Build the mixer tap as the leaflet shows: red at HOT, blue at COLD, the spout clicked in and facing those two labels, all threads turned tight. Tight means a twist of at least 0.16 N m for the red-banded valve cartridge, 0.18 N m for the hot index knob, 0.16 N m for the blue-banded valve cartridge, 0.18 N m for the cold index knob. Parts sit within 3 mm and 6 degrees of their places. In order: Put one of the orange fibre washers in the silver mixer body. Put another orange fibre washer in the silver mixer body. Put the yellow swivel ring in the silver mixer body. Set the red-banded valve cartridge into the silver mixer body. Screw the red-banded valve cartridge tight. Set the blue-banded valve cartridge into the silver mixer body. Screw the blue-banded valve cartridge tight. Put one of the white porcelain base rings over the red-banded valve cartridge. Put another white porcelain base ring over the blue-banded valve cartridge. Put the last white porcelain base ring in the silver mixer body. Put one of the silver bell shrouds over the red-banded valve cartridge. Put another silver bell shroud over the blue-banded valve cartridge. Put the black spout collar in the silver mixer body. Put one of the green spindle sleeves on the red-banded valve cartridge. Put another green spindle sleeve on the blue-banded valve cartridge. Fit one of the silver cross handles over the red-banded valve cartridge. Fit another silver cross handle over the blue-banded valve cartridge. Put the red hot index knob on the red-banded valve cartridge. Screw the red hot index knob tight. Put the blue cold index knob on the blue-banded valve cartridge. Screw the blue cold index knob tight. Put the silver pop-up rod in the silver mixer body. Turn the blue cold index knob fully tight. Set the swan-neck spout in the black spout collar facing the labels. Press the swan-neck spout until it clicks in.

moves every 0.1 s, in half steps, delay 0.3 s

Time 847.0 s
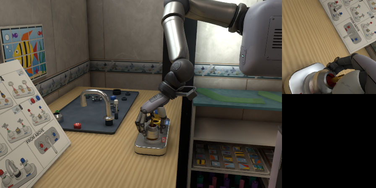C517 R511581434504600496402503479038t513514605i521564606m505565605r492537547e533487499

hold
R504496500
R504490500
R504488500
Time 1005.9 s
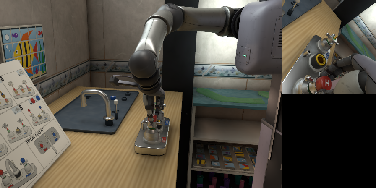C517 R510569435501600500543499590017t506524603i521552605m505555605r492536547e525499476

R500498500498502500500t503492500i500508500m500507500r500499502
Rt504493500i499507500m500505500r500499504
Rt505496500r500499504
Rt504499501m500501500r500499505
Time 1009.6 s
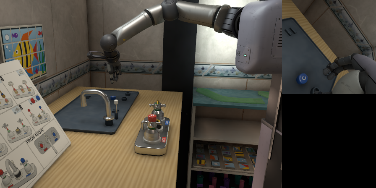C517 R470570547501600499517501599033t512516604i520562605m505562605r492534555e532492539

hold
hold
hold
hold
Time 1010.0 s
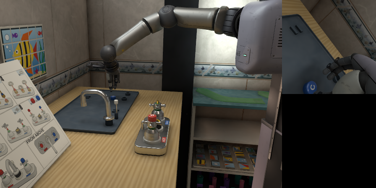C517 R468581552501600500514500599033t512516604i520562605m505562605r492534555e530499537

hold
hold
R504496497
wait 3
R502514498
R502530498
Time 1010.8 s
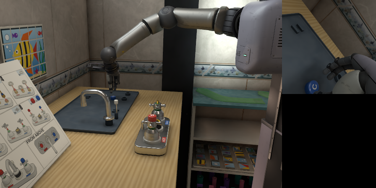C517 R468582552500600500513500599033t512516604i520562605m505562605r492534555e530499537

R504542497
R502540500
R502532500
R502522500
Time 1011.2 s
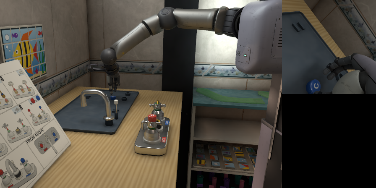C517 R468584551500600500513500599033t512516604i520562605m505562605r492534555e530500536

R502514498
R502508498t500504500i500497500m500496500
R502504498i500496500
Rt500504500i500496500m500496500
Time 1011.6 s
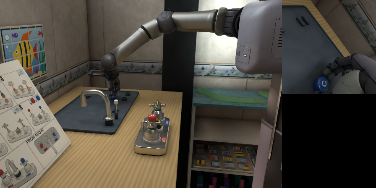C517 R468590552500600500513500599033t512516604i520562605m505562605r492534555e529504535

Rt500504500i500496500m500496500
Rt500504500i500496500m500496500
Rt500504500i500496500m500495500
Rt500499500i500496500m500501500
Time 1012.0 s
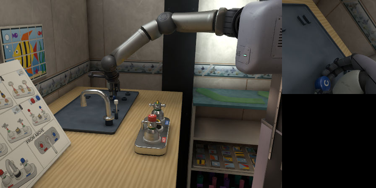C517 R468591551500600500513500599025t513520604i520558605m505557605r492534555e529505534

Rt500501500i500501500m500499500
Rt501508498i499498499m500496498
Rt501514497i499496499m500493498r500500497
Rt501509498i500497499m500496499
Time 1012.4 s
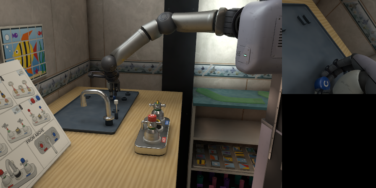C517 R468591551500600500513500599022t513520605i520554605m505556605r492534555e529505534

R502488500t500510498i500496499m500495498
R502472500t500511497i499495499m500494498r500500498
R502456500r500500498
R502446498r500500498
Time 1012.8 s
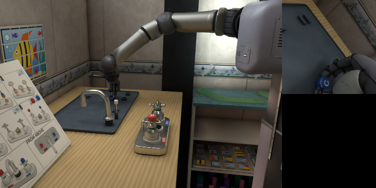C517 R468591551500600500513500599020t513523604i520554605m505556605r492534553e529505534

R502452498t501511497r500500498
hold
Rm499493497r500501498
R502494498
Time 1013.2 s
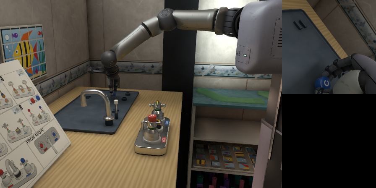C517 R468585552500600500513500599019t513523604i520554605m506556605r492534550e529502536

hold
hold
Rm500494498r500501499
B494506500
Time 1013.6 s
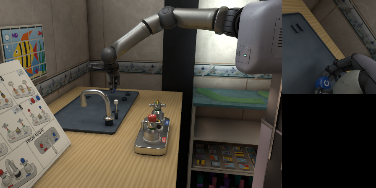C517 R468582552500600500513500599019t513523604i520554605m505555605r492535548e530500537

B482517500
B470529500
R513488492500500502500 B463535500
B461537500
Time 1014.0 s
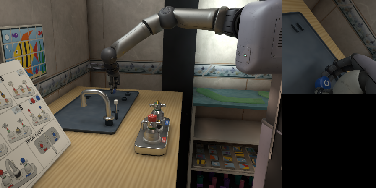C517 R469583551501600500513500599019t513523604i520554605m505555605r492536547e531499536

B465532500
B475523500
B489511500
Rt499510497
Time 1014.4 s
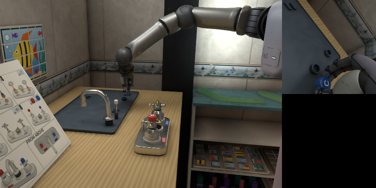C517 R487581538500600500513500599019t513523604i520554605m505555605r492536547e546499526

hold
R496502501
hold
hold
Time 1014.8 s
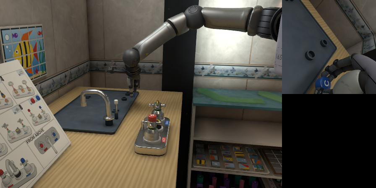C517 R492582534500600500513500599019t513523604i520554605m505555605r492536547e553499520

hold
hold
hold
hold
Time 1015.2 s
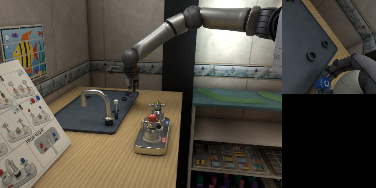C517 R491582535500600500514500599019t512523604i520554605m505555605r492536547e553499520

hold
R504484497500490500500
R503470495500480500500
R505452493500466500500
R506440491500456500500
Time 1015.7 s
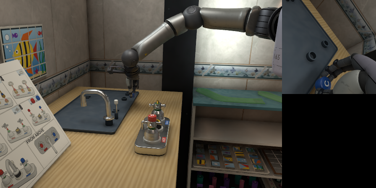C517 R491582535500600500513500599019t512523604i520554605m505555605r492536547e553499520

R509434482500450500500
R510434476500448500500
R515438469500448500500t502513497i500495498m500493498
R518442462500448500500t502514496i499494498m500492497
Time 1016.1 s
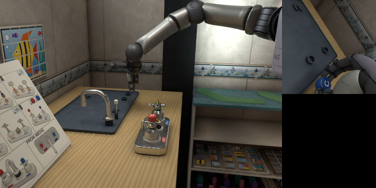C517 R492575534500600500495500600019t512523604i520554605m505555605r492536547e556494524

R520446456500448500500t501511498i499496499m500494498
R521452449500446500500t501511497m500493498
R524460445500446500500m500494498
R526466440500446500500
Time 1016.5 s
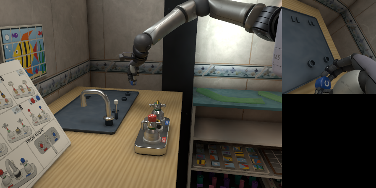C517 R494566529500600500467500595019t512523604i520554605m505555605r492536547e563487531

R527474438500448500500t500510497
R527478436500448500500
R529484436500448500500
R529488434500448500500
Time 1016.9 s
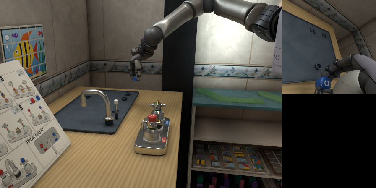C517 R497560521500600500441500581019t513523604i519554605m505555606r492536547e570483536

R529490434500448500500
R528492432500446500500e521508516
R529496434500446500500e519510515
R529498434500446500500e517512515
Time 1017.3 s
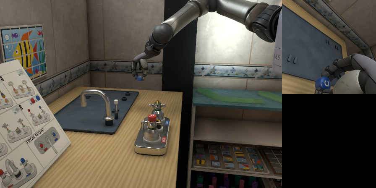C517 R501557511500600500421500561019t512523604i519554605m505555606r492536547e575482539

R529498434500448500500
R529498434500448500500
R528498432500448500500
R528500432500446498500
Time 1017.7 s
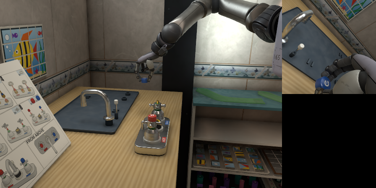C517 R506557501500600501407500536019t512523604i519554605m505555606r492536547e578483541

R528500432500446498500
R529500434500446498500
R529502434498448500500
R529502434498448500500
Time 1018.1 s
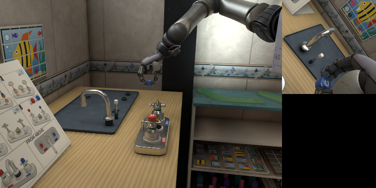C517 R510557490500600501400500507019t512523604i519554605m505555606r492536547e579483542

R525504438498452500500
R523506447500458500500
R516516463500470500500
R510524478500482500500
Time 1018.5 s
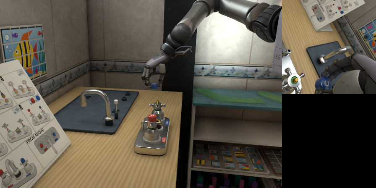C517 R514557480500600500402500479019t512523604i519554605m505555606r492536547e578482541

R506522489
hold
hold
hold
